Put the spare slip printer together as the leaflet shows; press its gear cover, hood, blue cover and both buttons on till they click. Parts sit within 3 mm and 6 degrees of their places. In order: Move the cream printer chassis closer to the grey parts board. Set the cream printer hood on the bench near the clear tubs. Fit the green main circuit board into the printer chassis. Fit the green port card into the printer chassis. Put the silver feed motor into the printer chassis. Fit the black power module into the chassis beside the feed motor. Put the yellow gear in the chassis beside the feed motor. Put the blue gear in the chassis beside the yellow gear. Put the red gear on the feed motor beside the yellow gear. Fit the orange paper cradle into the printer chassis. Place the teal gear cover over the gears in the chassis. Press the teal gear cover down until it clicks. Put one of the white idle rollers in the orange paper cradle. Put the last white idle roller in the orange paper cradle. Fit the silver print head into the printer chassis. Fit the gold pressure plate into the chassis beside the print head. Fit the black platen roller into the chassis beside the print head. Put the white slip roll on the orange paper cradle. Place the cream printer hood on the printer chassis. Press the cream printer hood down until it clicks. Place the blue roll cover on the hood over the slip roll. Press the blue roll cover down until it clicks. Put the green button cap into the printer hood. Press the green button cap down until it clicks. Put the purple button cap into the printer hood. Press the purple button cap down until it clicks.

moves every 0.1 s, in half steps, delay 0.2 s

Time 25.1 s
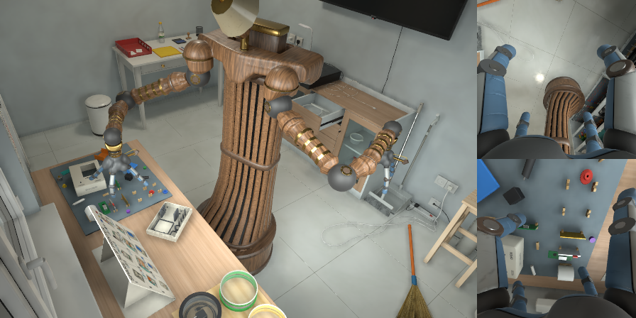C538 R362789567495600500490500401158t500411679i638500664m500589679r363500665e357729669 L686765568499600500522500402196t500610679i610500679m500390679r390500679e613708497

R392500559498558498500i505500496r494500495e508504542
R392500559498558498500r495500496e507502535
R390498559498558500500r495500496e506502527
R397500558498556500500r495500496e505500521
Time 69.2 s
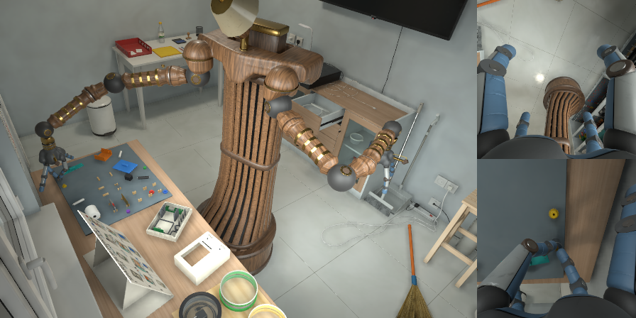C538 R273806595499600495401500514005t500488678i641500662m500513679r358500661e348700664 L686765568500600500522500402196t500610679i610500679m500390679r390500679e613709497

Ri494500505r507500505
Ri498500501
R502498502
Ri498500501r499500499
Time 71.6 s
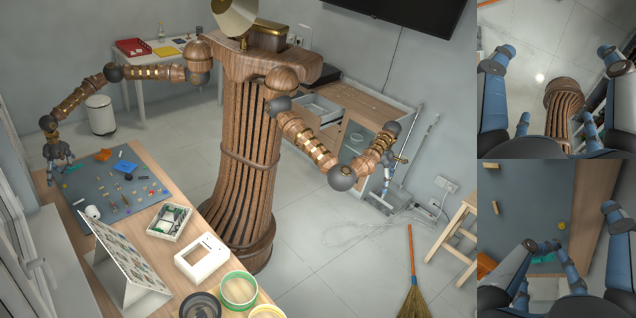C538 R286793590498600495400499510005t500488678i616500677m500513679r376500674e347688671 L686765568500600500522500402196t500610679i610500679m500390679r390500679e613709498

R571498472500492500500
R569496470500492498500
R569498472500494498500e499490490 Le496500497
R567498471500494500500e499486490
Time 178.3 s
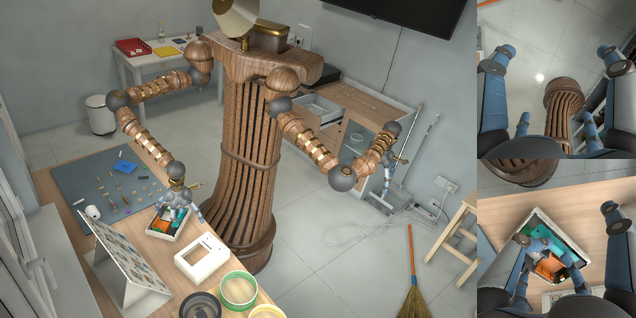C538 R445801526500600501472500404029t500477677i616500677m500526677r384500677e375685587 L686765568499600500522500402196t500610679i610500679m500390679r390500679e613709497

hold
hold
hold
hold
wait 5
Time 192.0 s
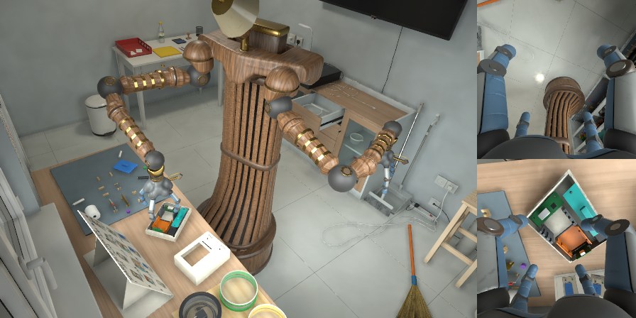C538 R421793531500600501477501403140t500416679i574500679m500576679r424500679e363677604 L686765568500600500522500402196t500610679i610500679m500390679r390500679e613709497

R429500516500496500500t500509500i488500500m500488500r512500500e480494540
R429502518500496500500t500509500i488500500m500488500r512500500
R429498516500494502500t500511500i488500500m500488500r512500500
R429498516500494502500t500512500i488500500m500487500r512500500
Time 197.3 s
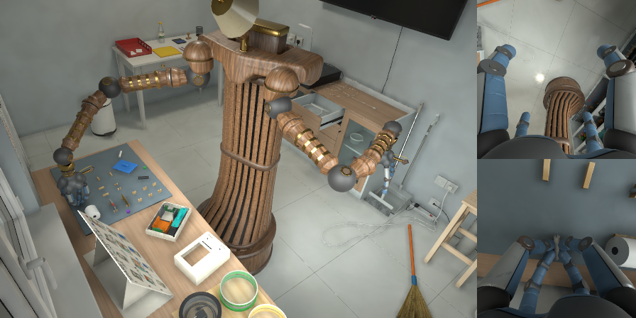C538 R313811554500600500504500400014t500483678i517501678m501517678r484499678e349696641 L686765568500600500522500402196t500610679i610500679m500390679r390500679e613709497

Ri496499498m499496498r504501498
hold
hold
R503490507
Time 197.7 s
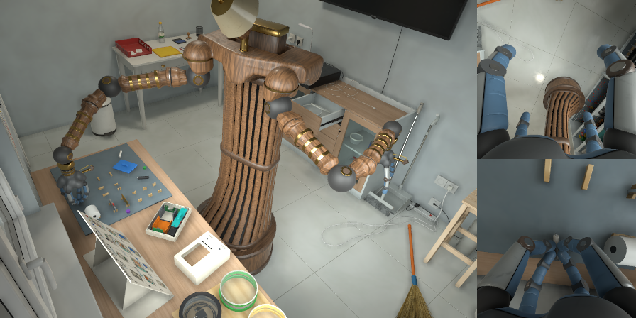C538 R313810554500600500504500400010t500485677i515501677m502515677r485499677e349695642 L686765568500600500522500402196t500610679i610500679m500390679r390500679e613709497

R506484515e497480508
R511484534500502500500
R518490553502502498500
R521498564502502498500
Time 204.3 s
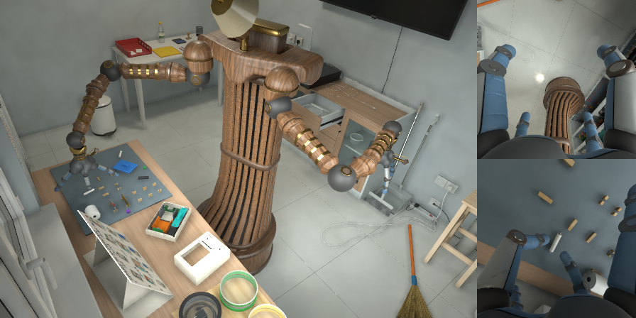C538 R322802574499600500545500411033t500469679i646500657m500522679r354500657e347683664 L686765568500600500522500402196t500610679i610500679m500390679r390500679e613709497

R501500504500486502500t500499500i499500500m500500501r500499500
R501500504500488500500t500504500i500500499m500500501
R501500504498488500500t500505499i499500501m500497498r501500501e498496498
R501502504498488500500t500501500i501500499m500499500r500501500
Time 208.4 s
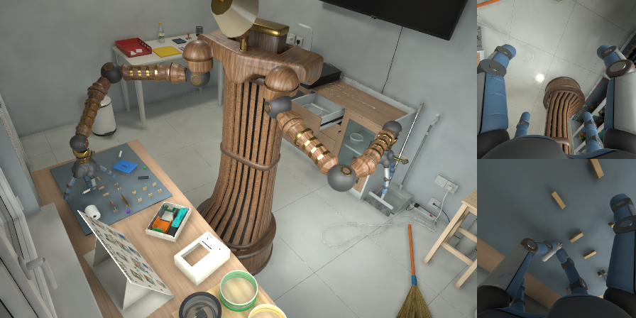C538 R323808576499600499570500428006t500487678i627500671m500512679r372500671e347686665 L686765568500600500522500402196t500610679i610500679m500390679r390500679e613709497

hold
hold
hold
R501492504
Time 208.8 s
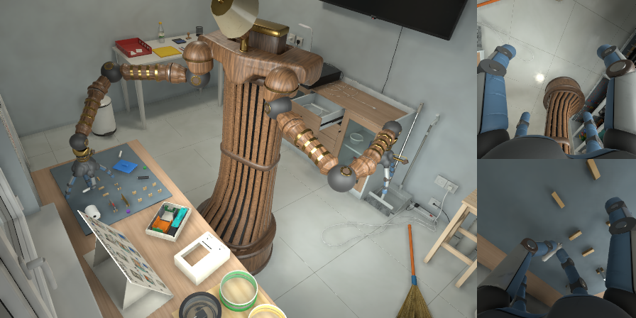C538 R323806576499600499570500428006t500487678i622500674m500512679r379500674e347686665 L686765568500600500522500402196t500610679i610500679m500390679r390500679e613709497

R505486505500502500500
R517486511500504500500
R530490518500506500500
R539494526500508498500e501482518
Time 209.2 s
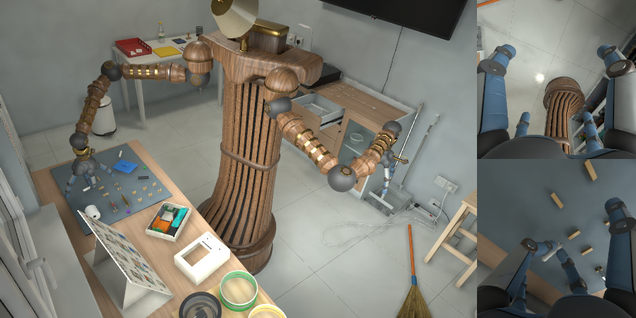C538 R324804576499600499569500427006t500487678i622500674m500512679r379500674e347685666 L686765568500600500522500402196t500610679i610500679m500390679r390500679e613709497

R543500526500510498500
R539506524502510498500
R533510521502508498500
R520514513
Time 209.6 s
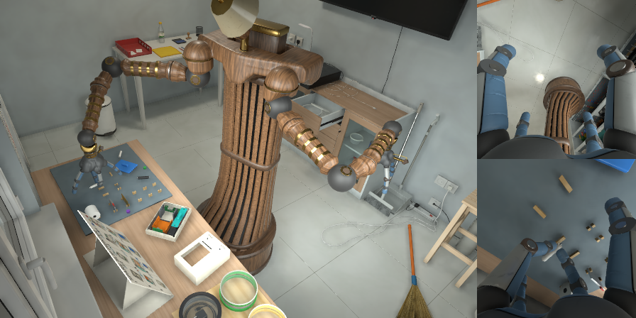C538 R333804581499600499564500423006t500487678i622500674m500512679r379500674e347681670 L686765568500600500522500402196t500610679i610500679m500390679r390500679e613709497

R511520508
R503518505
R500514502t500504498m500495497
Rt500501499m500498499
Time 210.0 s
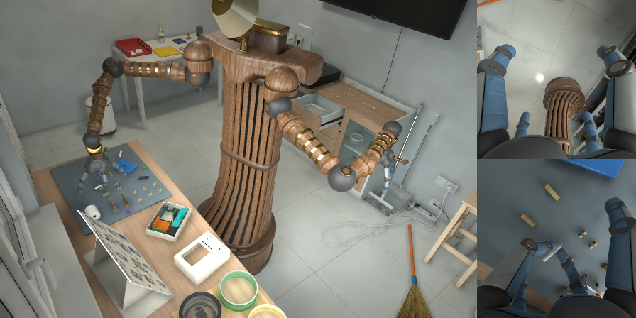C538 R337808583500600500562500421006t500487678i622500674m500512679r379500674e347683672 L686765568500600500522500402196t500610679i610500679m500390679r390500679e613709497

Rt500499500m500501500
Rt500499500m500501500
Rt500498500m500502500
Rt500498500m500503500
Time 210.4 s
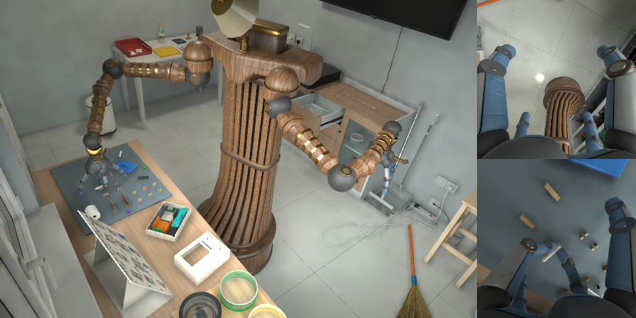C538 R337809583500600500562500421008t500486679i622500674m500513679r379500674e347684672 L686765568500600500522500402196t500610679i610500679m500390679r390500679e613709497

Rt500497500
Rt500498500i510500494m500503500r490500494
Ri516500490r483500489
R500502502i516500489r481500488
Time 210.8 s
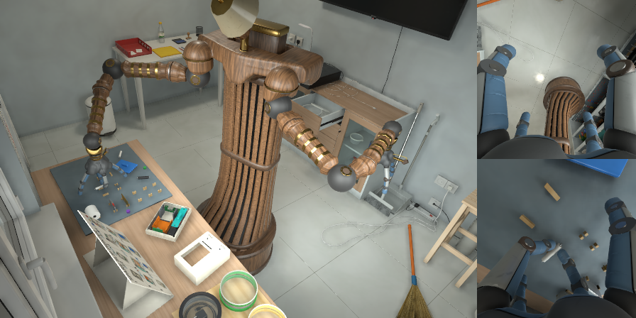C538 R337809583500600500562500421014t500483679i623500673m500516679r377500673e347684672 L686765568500600500522500402196t500610679i610500679m500390679r390500679e613709497

R500504502t500502500i516500488m500497500r483500488
Rt500504500m500495500
Rt500505500
Rt500505500m500495500
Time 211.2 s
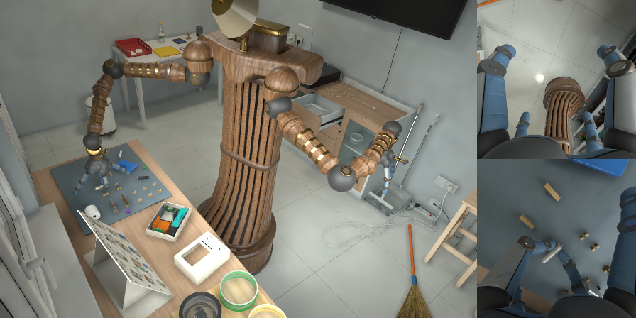C538 R336810583500600500562500421013t500484679i642500661m500516679r356500660e347684672 L686765568500600500522500402196t500610679i610500679m500390679r390500679e613709497

Rt500501499m500497498
Rt500504497i495500504m500492495r503500503
Ri492500506r508500506
Rt500506497i492500506m500492496r509500508
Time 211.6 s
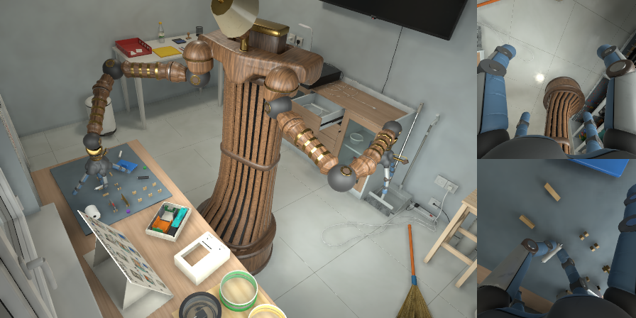C538 R337809583500600500562500421008t500486679i645500658m500514679r354500658e347684672 L686765568500600500522500402196t500610679i610500679m500390679r390500679e613709497

R502498502i492500506r508500506
R502492502i492500506r508500506
R500484502i492500505r508500505e498486498
R500480502i492500505r507500505
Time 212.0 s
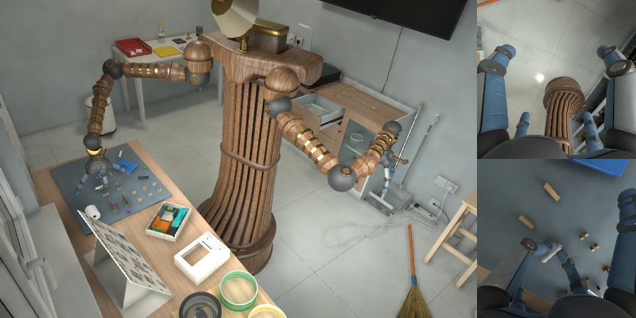C538 R337809583500600500562500421007t500486679i636500666m500513679r364500666e347684672 L686765568500600500522500402196t500610679i610500679m500390679r390500679e613709497

R500480502i492500505r506500504
Ri493500504r506500503
Ri494500503r502500501
Rr502500501
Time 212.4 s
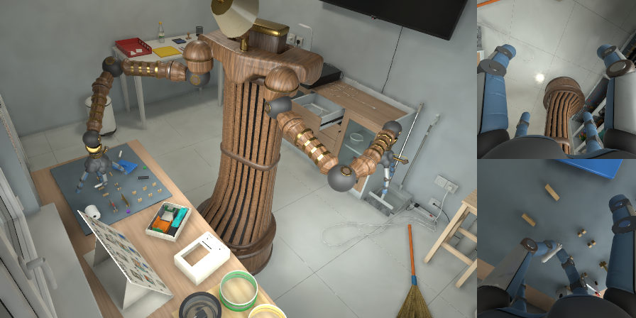C538 R337805583500600500562500421007t500486679i626500672m500513679r372500672e347681672 L686765568500600500522500402196t500610679i610500679m500390679r390500679e613709497

Ri498500501r503500502
R500496502
R502488502
R504478499500498500500
R516468488502488502500
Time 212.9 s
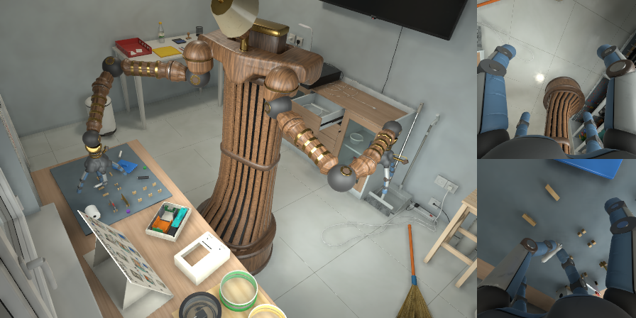C538 R337805583500600500562500421007t500486679i621500674m500513679r377500674e347681672 L686765568500600500522500402196t500610679i610500679m500390679r390500679e613709497

R532462476503478505500e499470467
R550464463505466507500e499466449
R564472453507454507500e501470437
R570480448507450509500e503476426
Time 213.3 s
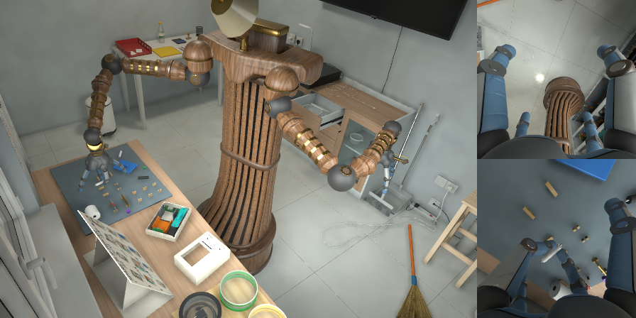C538 R342798579497600502571503430007t500486679i621500674m500513679r378500675e347674667 L686765568500600500522500402196t500610679i610500679m500390679r390500679e613709497

R573486446504448511500e506480420
R573492446504448511500
R574494448503448510500
R572494448500448512500
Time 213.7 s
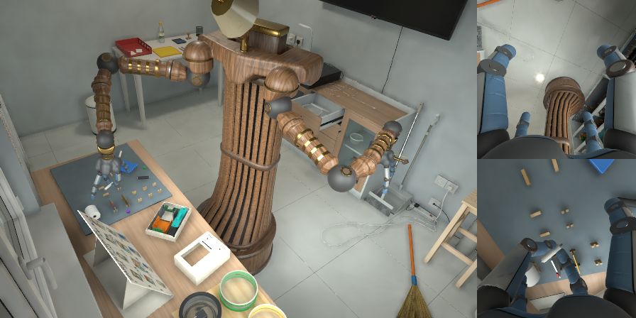C538 R355794569490599504590511458007t500486679i621500674m500513679r378500675e348670654 L686765568500600500522500402196t500610679i610500679m500390679r390500679e613709497

R572498448500448512500e516492421
R572500448498448512500e520492420
R572500448496448512500e521496428
R572500448496448512500
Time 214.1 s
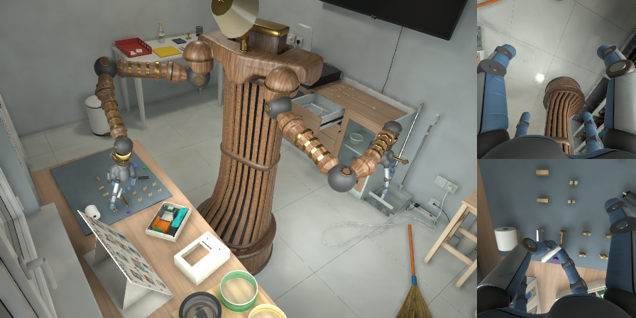C538 R371794556480598499598520498007t500486679i621500674m500513679r378500675e350669637 L686765568500600500522500402196t500610679i610500679m500390679r390500679e613709497

R572498448494448511500
R572500450492446511500
R570500450493446509500e522500447
R570500450491448509500e526498445
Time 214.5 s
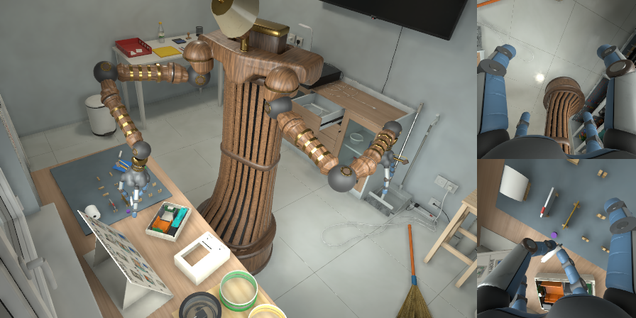C538 R387794543473595487588530536007t500486679i621500674m500513679r378500675e355668622 L686765568500600500522500402196t500610679i610500679m500390679r390500679e613709497

R570502450489448508500
R570506452489448506500
R568510451489450504500
R563516455489452504500
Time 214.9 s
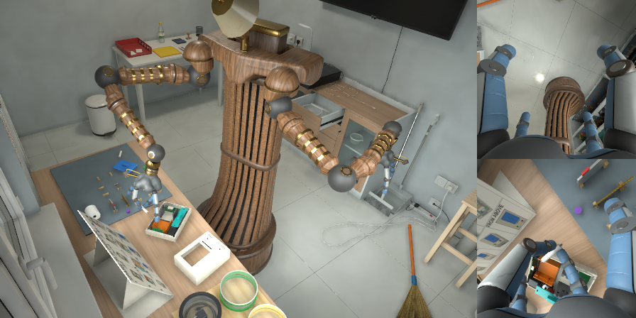C538 R405794529476592468560540569007t500486679i621500674m500513679r378500675e361669608 L686765568500600500522500402196t500610679i610500679m500390679r390500679e613709497

R554522459490458503500
R536528473492472501500
R520532487494484499500
R509528495496492499500
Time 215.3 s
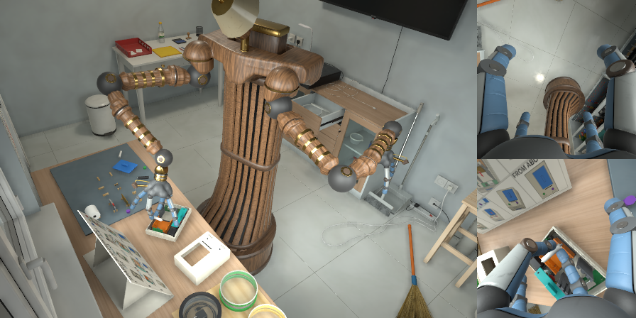C538 R418798519485589456534546582007t500486679i621500674m500513679r378500675e364672603 L686765568500600500522500402196t500610679i610500679m500390679r390500679e613709497

R500522500
hold
R499502504
hold
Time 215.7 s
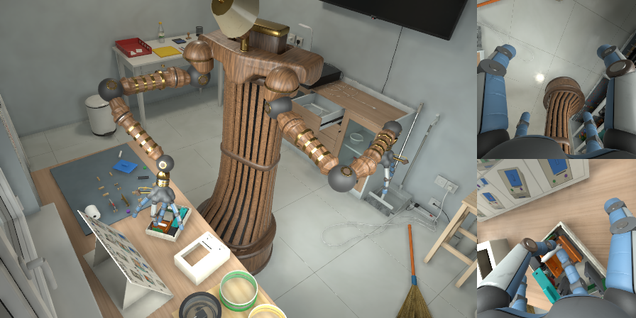C538 R421804516488588453528548583007t500486679i621500674m500513679r378500675e364679601 L686765568500600500522500402196t500610679i610500679m500390679r390500679e613709497

hold
hold
R500498502501500506500
R500498502502500512500
R500502502503500508500
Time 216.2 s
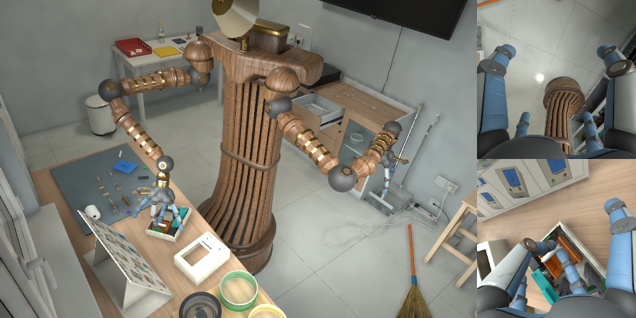C538 R421805516488587453528548583007t500486679i621500674m500513679r378500675e364679601 L686765568500600500522500402196t500610679i610500679m500390679r390500679e613709497

R500504502
R502502502
R502500502
R502502500498500498500
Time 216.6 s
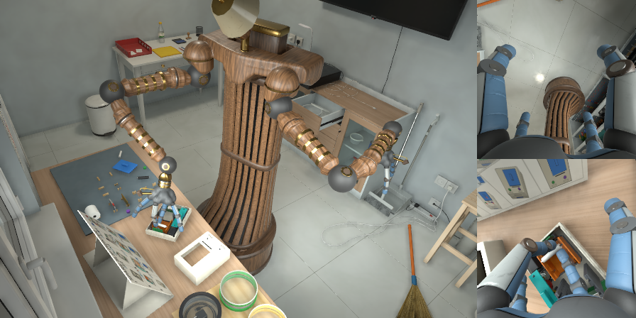C538 R420805516483588455525548584007t500486679i621500674m500513679r378500675e367679598 L686765568499600500522500402196t500610679i610500679m500390679r390500679e613709497

R500504502499500496500
R497504504497500493500
R497506504497500492500
R498506502
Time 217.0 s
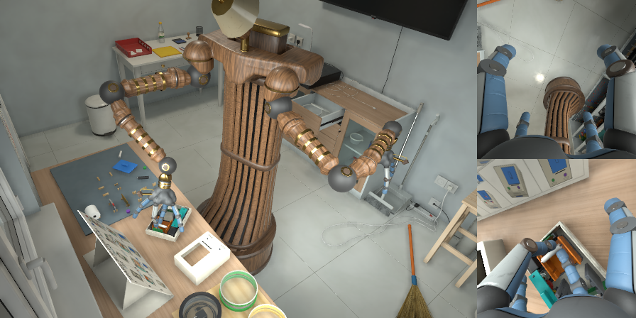C538 R421806516485588454526548584007t500486679i621500674m500513679r378500675e366680598 L686765568500600500522500402196t500610679i610500679m500390679r390500679e613709497

R498506502t500506497m500493497r499500499
R500508502
R502506502
Rr501500500
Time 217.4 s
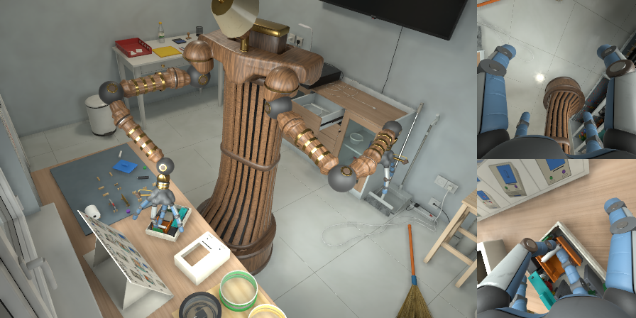C538 R420808516488588453528548583007t500486679i621500674m500513679r378500675e365682601 L686765568500600500522500402196t500610679i610500679m500390679r390500679e613709497

R499500504
hold
hold
Rt500504498m500494497
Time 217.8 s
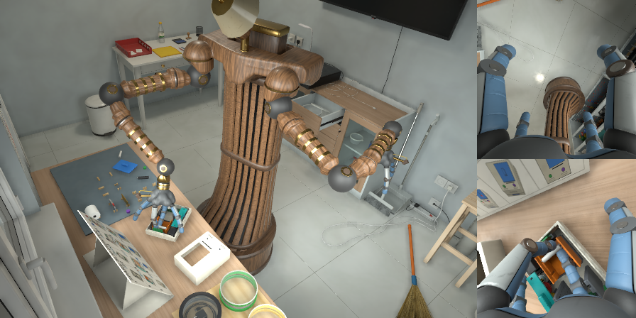C538 R421809516488588453528548583007t500487679i621500674m500514680r379500674e365683600 L686765568500600500522500402196t500610679i610500679m500390679r390500679e613709497

Rt500501499m500498499
Rt500499500m500501500
Rt500499500
Rt500498500m500502500
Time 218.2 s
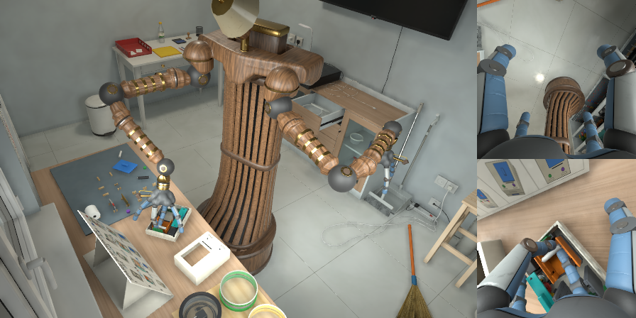C538 R421809516488588453528548583009t500486679i621500674m500514680r379500674e365683601 L686765568500600500522500402196t500610679i610500679m500390679r390500679e613709497

Rt500498500m500503500
Rt500497500m500503500
Rt500498500i503500498m500503500r497500498
Ri513500492r487500492
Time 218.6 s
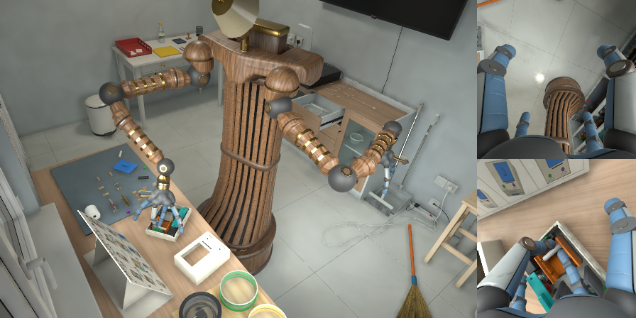C538 R421809516488588453528548583013t500484679i621500674m500517680r379500674e365683601 L686765568500600500522500402196t500610679i610500679m500390679r390500679e613709497

Ri518500489m500501499r482500489
R500496502
R500488502i509500494r491500494
R500474502i506500495r494500495
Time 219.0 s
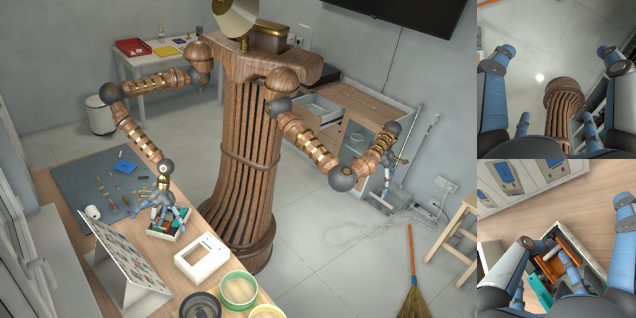C538 R421809516488588453528548583017t500482679i635500666m500518679r364500666e365683600 L686765568500600500522500402196t500610679i610500679m500390679r390500679e613709497

R500454502i506500495r495500496e502456498
R500436502m500499500r496500496e502440502
R500426502i503500497e501434508
R499426504r499500499e505434507
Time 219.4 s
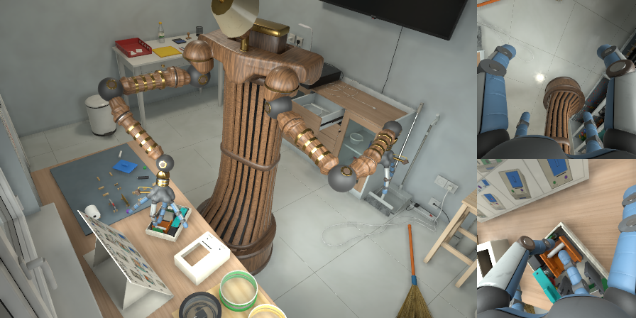C538 R421801516488587453528548583017t500482679i643500660m500519679r356500659e365677601 L686765568500600500522500402196t500610679i610500679m500390679r390500679e613709497

R500438502i501500499r495500496e508444503
R500460502r495500496
R500480502
hold
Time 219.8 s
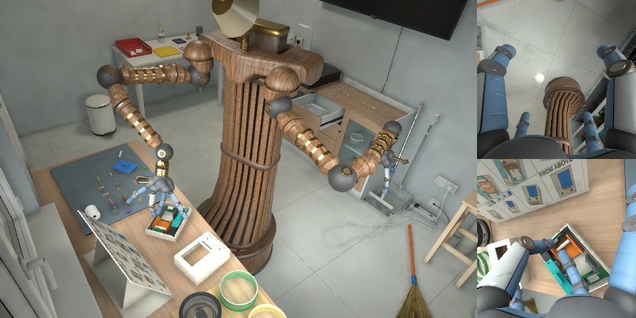C538 R421787516488587453528548583016t500482679i645500658m500518679r355500659e365663603 L686765568500600500522500402196t500610679i610500679m500390679r390500679e613709497

hold
hold
Rt500495502m500505502
Rt500473508m500527508
Rt500446509m500559508
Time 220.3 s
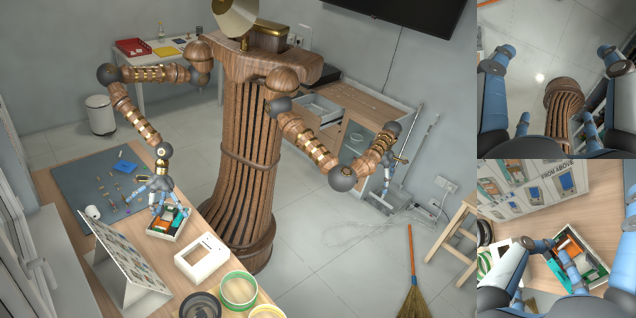C538 R421785516488588453528548583016t500482679i646500657m500518679r355500659e365661603 L686765568500600500522500402196t500610679i610500679m500390679r390500679e613709497

Rt500432502m500575501
Rt500443495m499566493
Rt500459490m499540491
Rm500518494
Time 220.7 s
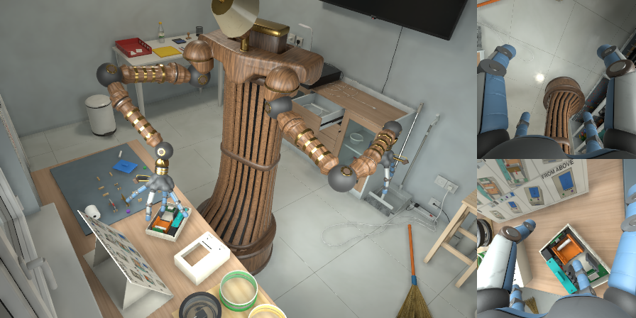C538 R421785516488588453528548583144t500418687i646500657m500582687r355500659e365661603 L686765568500600500522500402196t500610679i610500679m500390679r390500679e613709497

Rm500506497
Rt500497499
hold
R497498506t500513500m500496500
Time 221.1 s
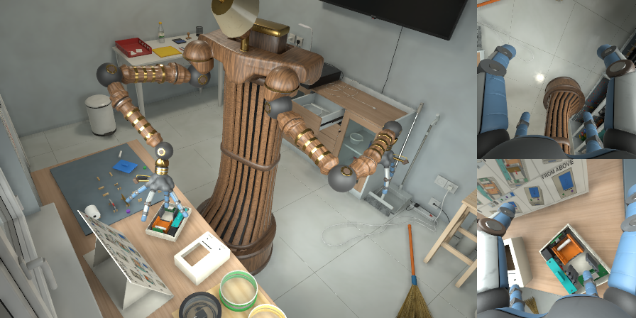C538 R421785516488588453528548583195t500389679i646500657m500609679r355500659e365661603 L686765568500600500522500402196t500610679i610500679m500390679r390500679e613709497

R494494511500502498500t500515500m500490500
R489490521500506498500t500512500m500488500
R481490534502508498500t500507500m500489500
R475492547504510499500t500505500m500489500
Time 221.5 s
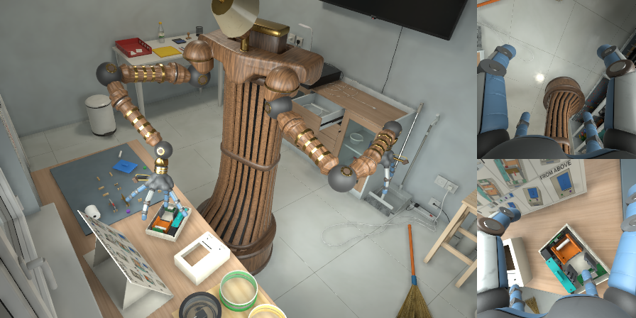C538 R420785517488588454529548583181t500402679i646500658m500602679r355500659e365661604 L686765568500600500522500402196t500610679i610500679m500390679r390500679e613709497

R467494560507514497500t500505500m500489500
R460496569507516497500t500505500m500489500
R457498573507516497500t500506500m500489500e473496559
R457500575507516497500t500507500m500489500e465516572
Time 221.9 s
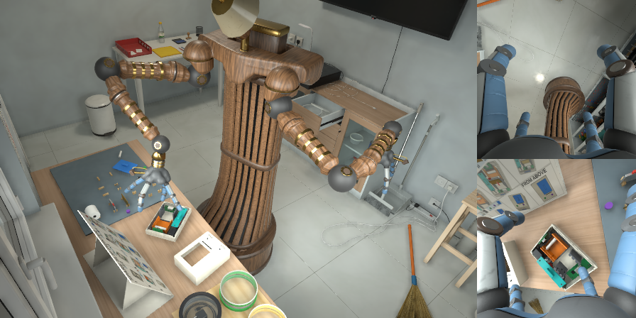C538 R413783529485590458538544581160t500409679i646500658m500588679r355500659e361658612 L686765568499600500522500402196t500610679i610500679m500390679r390500679e613709497

R459500575507516495500t500508500m500489500e471512571
R457498575507518495500t500508500m500489500
R457498573507518497500t500508500m500488500
R457500573507516497500t500508500m500488500
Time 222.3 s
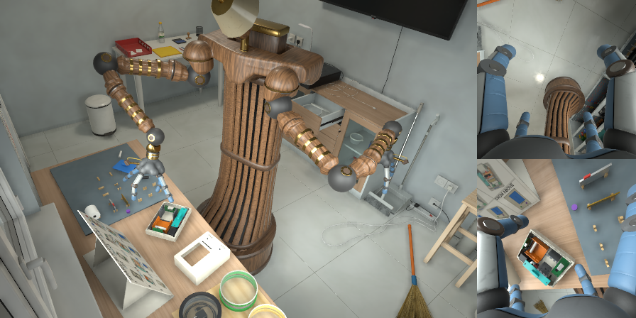C538 R404783545484592464549539578137t500418679i646500658m500575679r355500659e354659628 L686765568500600500522500402196t500610679i610500679m500390679r390500679e613709497

R459500575507516495500t500508500m500488500e485496575
R457500575507518495500t500508500m500488500e481516588
R457500575505518495500t500510500m500488500e487510587
R455500574505516495500t500512500m500487500e497490578
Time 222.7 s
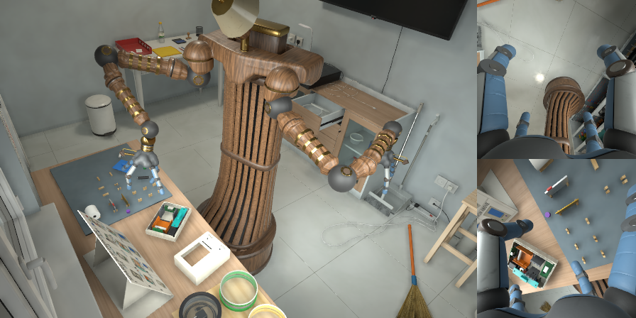C538 R394783562482594471560534572113t500428679i646500658m500561679r355500659e351657644 L686765568499600500522500402196t500610679i610500679m500390679r390500679e613709497

R457500575507516495500t500512500m500487495e501480573
R459500575505518495500t500512500m500487490e501506591
R457498575505518495500t500513500m500489488e504514598
R455500574505516493500t500513496m500488488e512496583
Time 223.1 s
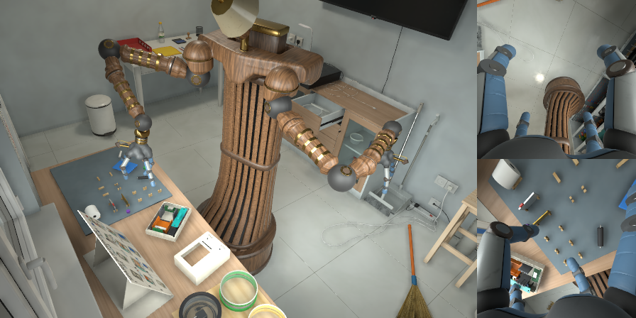C538 R384783580483596477572528563078t500444679i646500658m500542674r355500659e350657669 L686765568499600500522500402196t500610679i610500679m500390679r390500679e613709497

R457500573505516493500t500513491m500489493e515482575
R457500573505518495500t500511489m500489497e517506589
R457500575505518495500t500512488m500490499e521512594
R456500577503516492500t500511492m500494499
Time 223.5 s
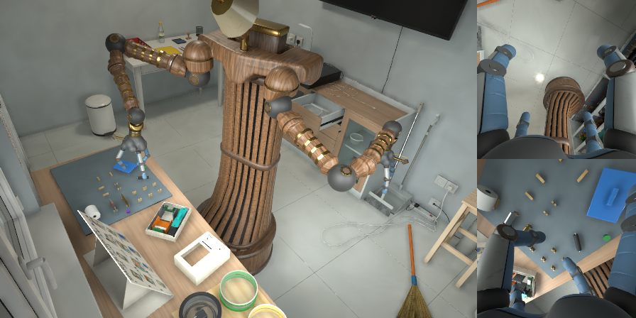C538 R375783595485597482580522555051t500460673i646500658m500530663r355500659e352656684 L686765568500600500522500402196t500610679i610500679m500390679r390500679e613709497

R455500574503516492500t500508496m500494500
R457500575503518494500t500505499m500496500
R457500575503518494500t500504500e534508574
R457504575503518492500t500504500e535520580
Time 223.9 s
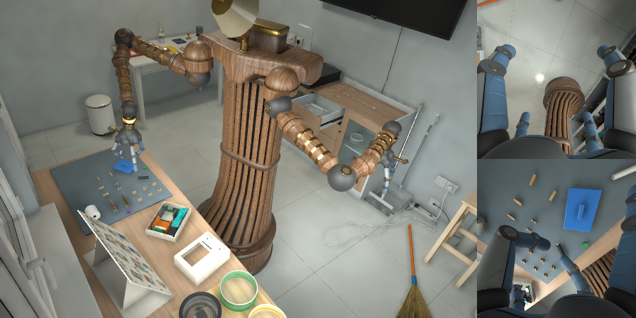C538 R366784612489598486588516545030t500472663i646500658m500521663r355500659e358655703 L686765568500600500522500402196t500610679i610500679m500390679r390500679e613709497

R457508575503518492500t500505500e533508563
R457508575503516494500t500506500e532494547
R457512573503516494500t500502499i499500502m500497498r500500499
R457516573503516492500t500502500i501500500m500500499r498500498
